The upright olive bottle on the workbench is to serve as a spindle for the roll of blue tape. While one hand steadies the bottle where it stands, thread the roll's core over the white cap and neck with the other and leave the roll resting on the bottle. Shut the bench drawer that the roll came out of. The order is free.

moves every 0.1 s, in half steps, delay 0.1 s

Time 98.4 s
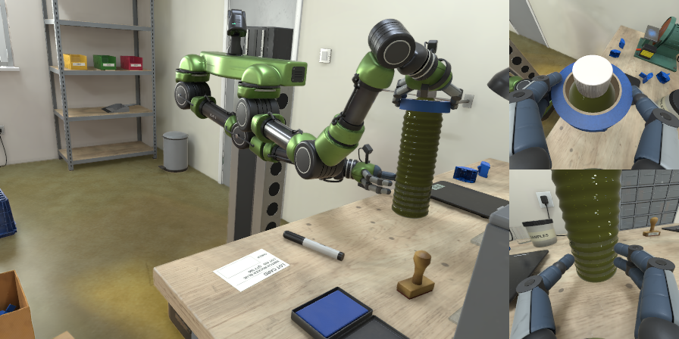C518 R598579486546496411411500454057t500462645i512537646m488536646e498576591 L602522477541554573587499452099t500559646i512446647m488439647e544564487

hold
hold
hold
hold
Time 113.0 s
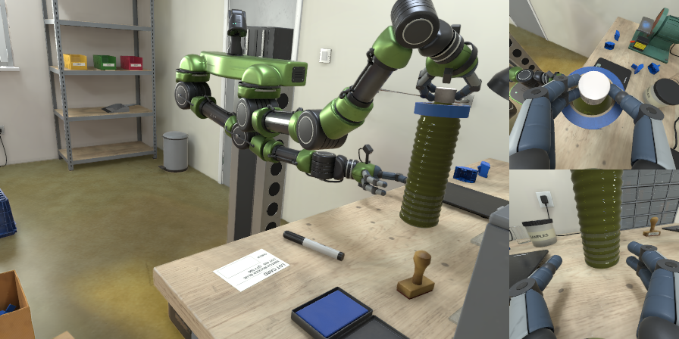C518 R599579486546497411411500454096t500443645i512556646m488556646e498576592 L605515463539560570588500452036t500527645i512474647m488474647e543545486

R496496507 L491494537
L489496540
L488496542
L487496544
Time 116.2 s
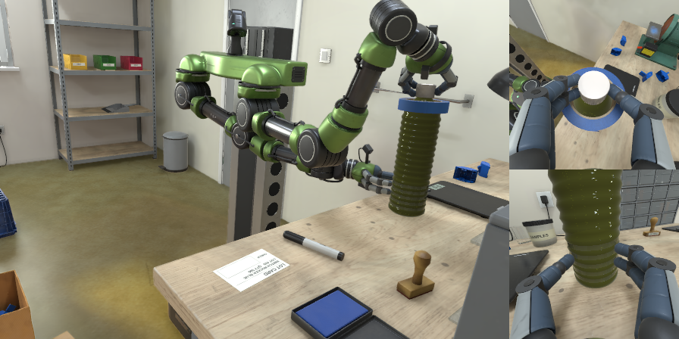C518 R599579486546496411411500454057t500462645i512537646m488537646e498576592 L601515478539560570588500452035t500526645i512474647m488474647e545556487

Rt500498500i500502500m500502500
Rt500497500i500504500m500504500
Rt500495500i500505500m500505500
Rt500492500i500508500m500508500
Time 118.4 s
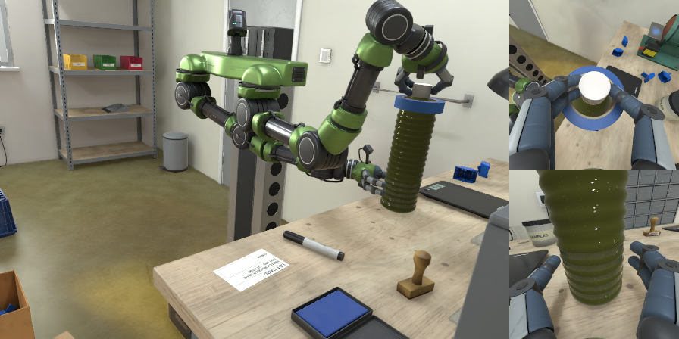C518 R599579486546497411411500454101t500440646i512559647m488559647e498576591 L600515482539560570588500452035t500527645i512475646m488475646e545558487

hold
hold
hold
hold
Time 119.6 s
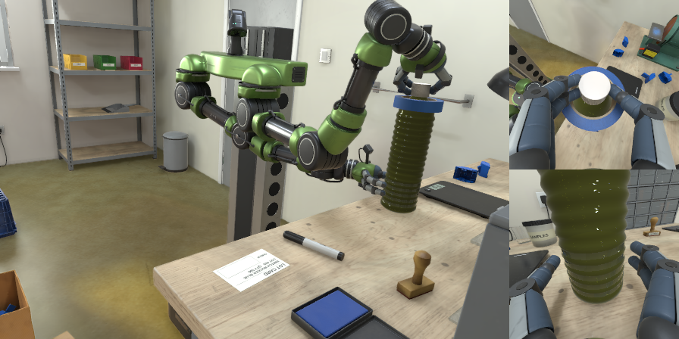C518 R599579486546497411411500454102t500440646i512559647m488559647e498576592 L599515482539560570588500452035t500527645i512475646m488475646e545558487

L498498503t500490498i500507498
hold
L498500503m500508498
Lt500490498
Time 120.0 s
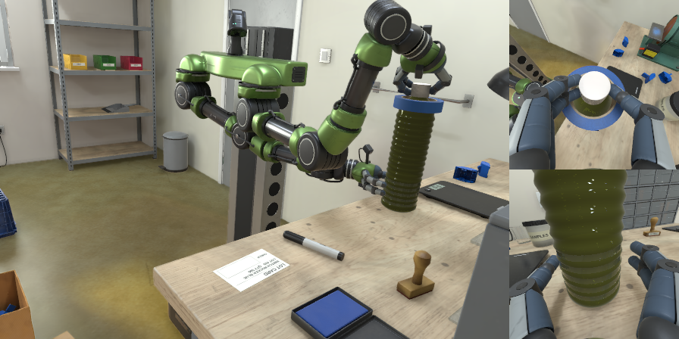C518 R599579486546497411411500454102t500440646i512559647m488559647e498576592 L599515482539560570588500452036t500527645i512474646m488475646e545558487

Rt500508500i500492500m500492500 L499500502t500495499i500503499m500504499
Rt500512500i500488500m500489500 Lt500501500i500501500m500501500
Rt500512500i500488500m500489500 Lt500502500i500499500m500499500
Rt500500501i500501500m500502500 Lt500503500i500497500m500497500
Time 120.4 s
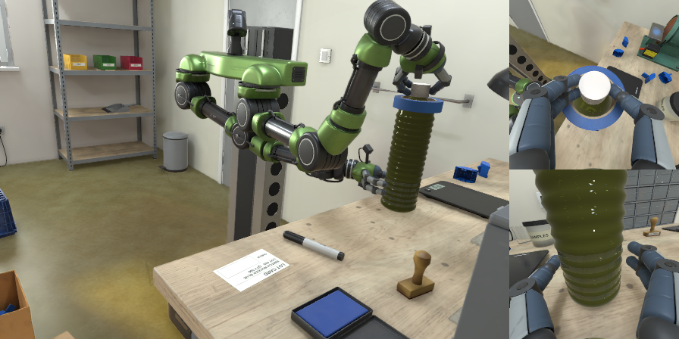C518 R599579486546496411411500454086t500448646i512551647m488551647e498576592 L599515482539560570588500452038t500529646i512474646m488474646e545558487

Rt500501500i500501500m500501500 Lt500503500i500496500m500496500
Rt500505501i500498501m500498501 Lt500507500i500491500m500491500
Rt500510500i500493500m500492500 Lt500515500i500484500m500483500
Ri500493500 Lt500522500i500478500m500477500
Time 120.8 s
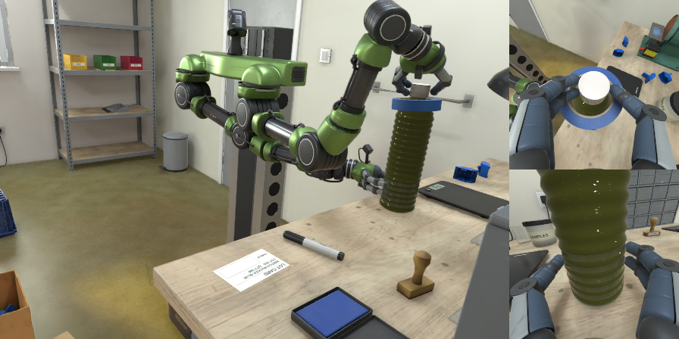C518 R599579486546496411411500454085t500449646i512551647m488551647e498576592 L599515482539560570588500452049t500534646i512468647m488468647e545558487

Ri500493500 Lt500526500i500474500m500474500
Rt500509500i500492500m500493500 Lt500524500i500477500m500477500
Rm500493500 Lt500520499i500479499m500480499
Rm500493500
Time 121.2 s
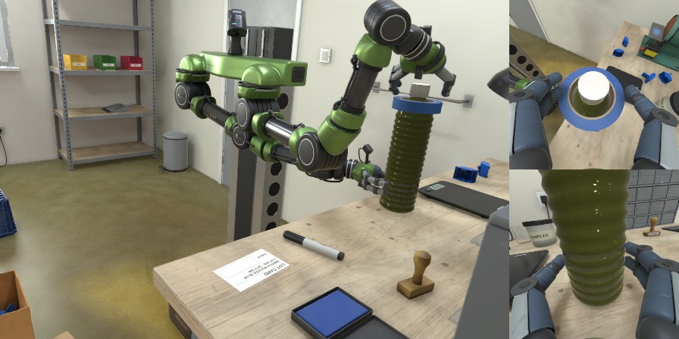C518 R598579486546496411411500454082t500451646i512549647m488550647e498576591 L599515482539560570588500452106t500563646i512440647m488439647e545558487

Rt500509500i500492500m500492500
Li500498500m500498500
hold
hold
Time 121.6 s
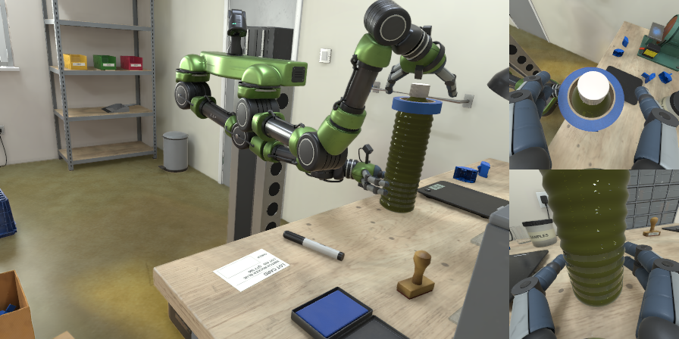C518 R598579486546496411411500454080t500452646i512548647m488549647e498576591 L599515482539560570588500452124t500571645i512430646m488430646e545558487

hold
hold
hold
hold
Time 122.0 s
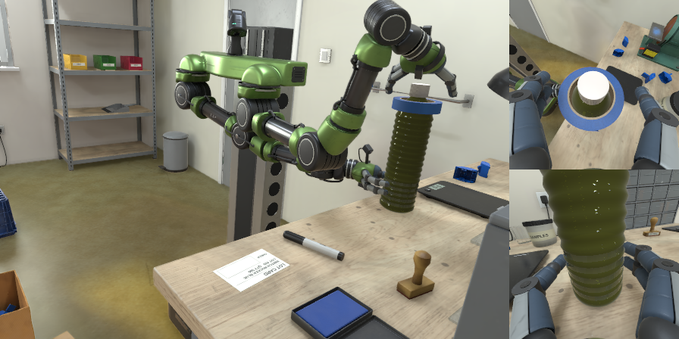C518 R598579486546496411411500454079t500452646i512548647m488548647e498576591 L599515482539560570588500452124t500571645i512430647m488430646e545558487

hold
Rt500509499i500492500m500493500 L498508503
L498518503501498498500
L496532502504496498500
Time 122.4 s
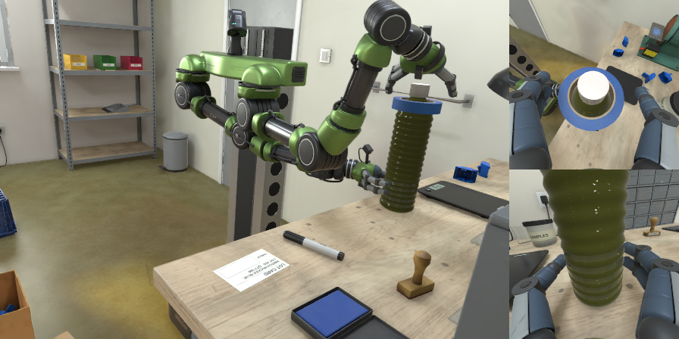C518 R599579486546496411411500454078t500453646i512548647m488548647e498576591 L599516482539560570588500452124t500571645i512430647m488430647e545560487

L496540502504494498500t500495500i500504500m500504500
L496540502t500487500i500512500m500512500
L498532503503496499500i500512500m500512500
L499518502t500488500i500511500m500512500
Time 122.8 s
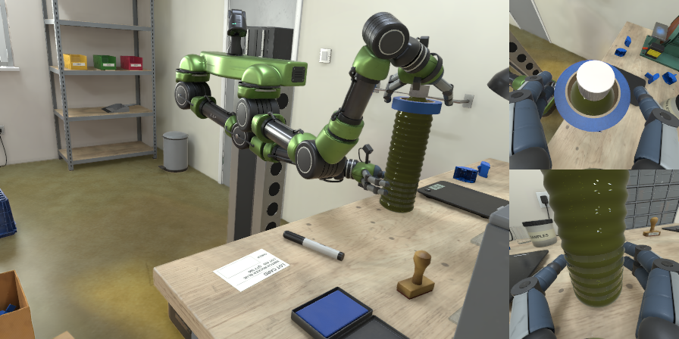C518 R599579486546497411411500454077t500453645i512548647m488548647e498576591 L599522482538558572589500454108t500563646i512438647m488438647e544566487

L499508502t500499500i500499500m500501500
Rt500507500i500493500 Lt500494501i500503501m500505501
Rt500507500 Lt500489502i500508502m500509502
Lt500485502i500512502m500512502
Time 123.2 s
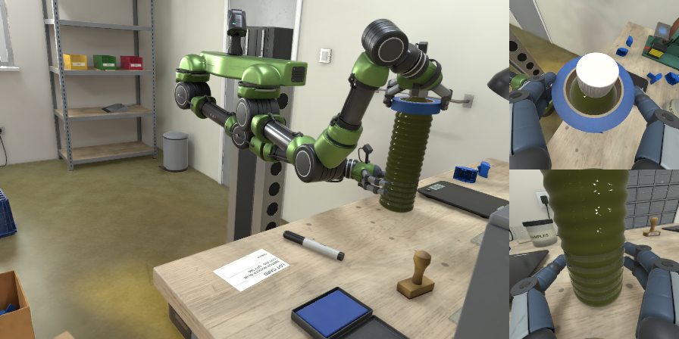C518 R598579486546496411411500454078t500453645i512548647m488548647e498576592 L599524482537558573589500455105t500561645i512439646m488439646e544567487

Rt500508500 Li500512502m500512502
Lt500484501i500513501m500514501
Rt500509500
L498496503
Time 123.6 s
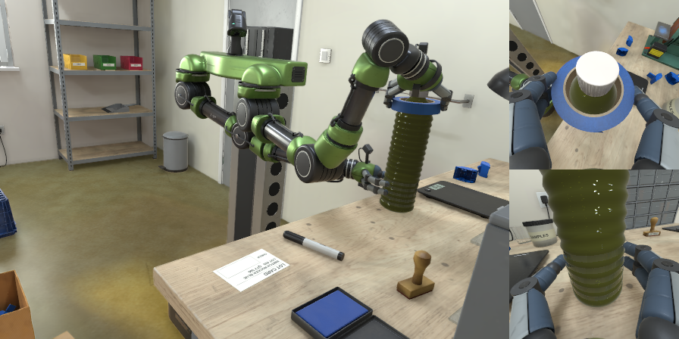C518 R599579486546496411411500454079t500452645i512548647m488548647e498576592 L599524482537558573589500455103t500560645i512440647m488439646e544567487

L498488503
L498472503
L500454504
L500434504
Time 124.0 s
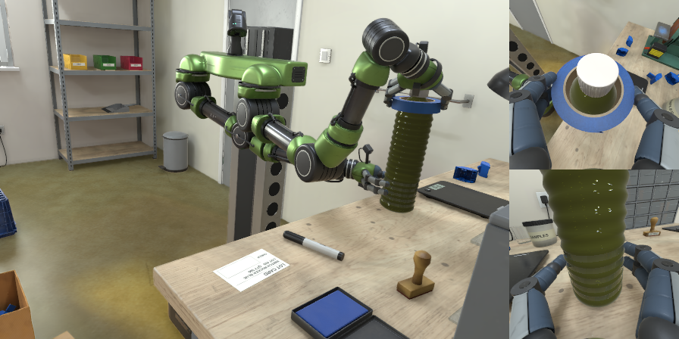C518 R599579486546497411411500454078t500453645i512548647m488548647e498576591 L599522482537558573589500455103t500560645i512440646m488440646e544564487

L501418503
L499412502
L498416503
L498430503
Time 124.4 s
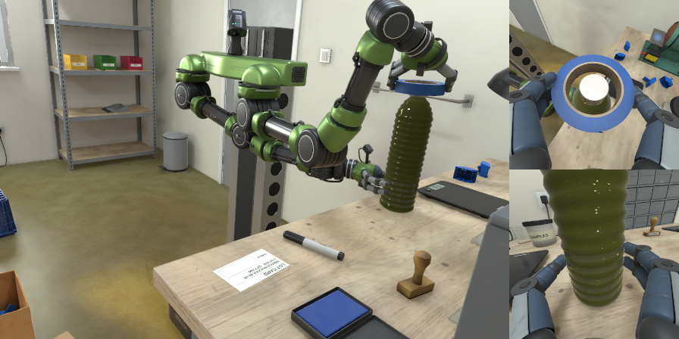C518 R598579486546496411411500454078t500453645i512548647m488548647e498576591 L599509482537558573589500455103t500560645i512440646m488440646e545551487

L500446504
L500464504
hold
hold
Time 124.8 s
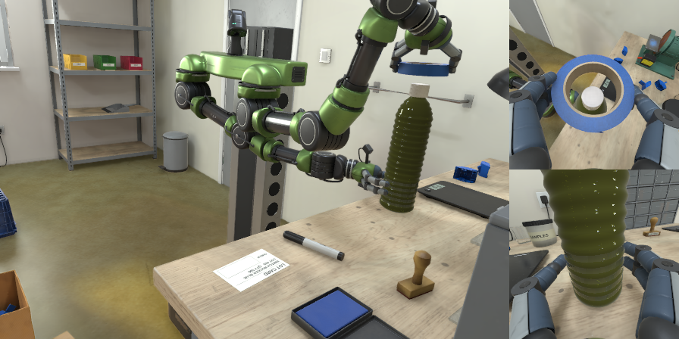C518 R598579486546496411411500454078t500453645i512548647m488548647e498576592 L599501482537558573589500455103t500560645i512440646m488440646e544544487

hold
hold
L501516503
L501538503
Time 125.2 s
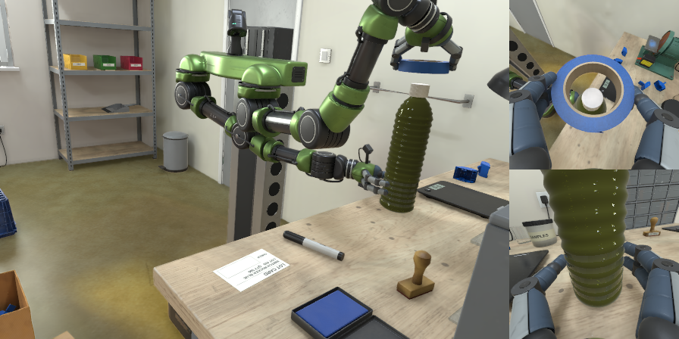C518 R599579486546496411411500454078t500453645i512548647m488548647e498576592 L599501482537558573589500455103t500560645i512440646m488440646e544544487

L501566503499500502500
L501582503
L501582503500500504500
L501574503
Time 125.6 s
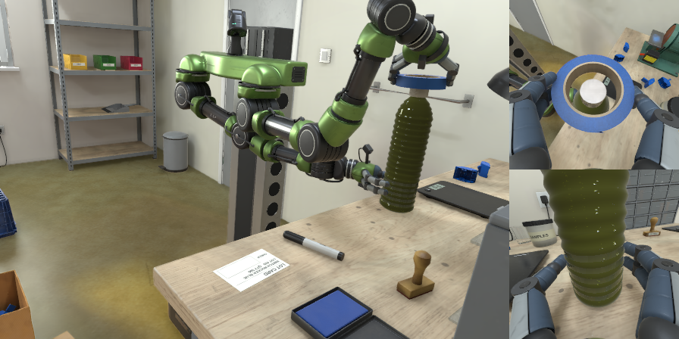C518 R599579486546497411411500454078t500453645i512548647m488548647e498576591 L599513482537558573589501454103t500560645i512440646m488440646e545556487

L500558504
L500542504
L500530504
L501522503
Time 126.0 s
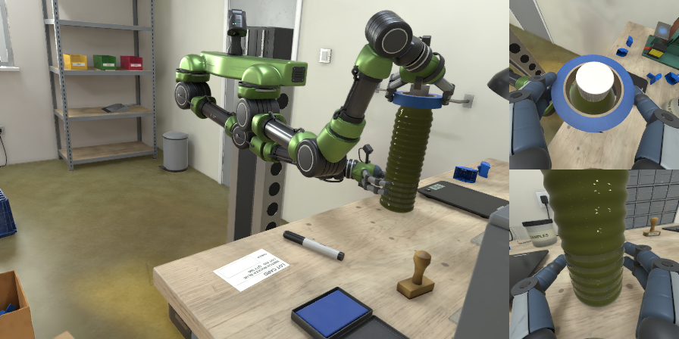C518 R599579486546497411411500454078t500453645i512548647m488548647e498576591 L599522482536559573589502454103t500560645i512440646m488440646e545564487

L499514502
hold
hold
hold
